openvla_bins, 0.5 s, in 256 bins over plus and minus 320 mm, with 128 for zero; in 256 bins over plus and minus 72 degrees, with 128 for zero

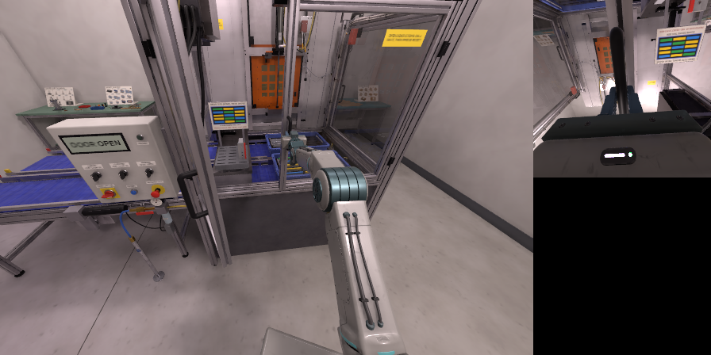R 116 -224 909, -10 -58 81, -99 6 -8, 18. Base. Head 16 35. Camera 1615, 0 -81 -58

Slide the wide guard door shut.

125 122 136 128 128 128 0 128 128 128 128 128
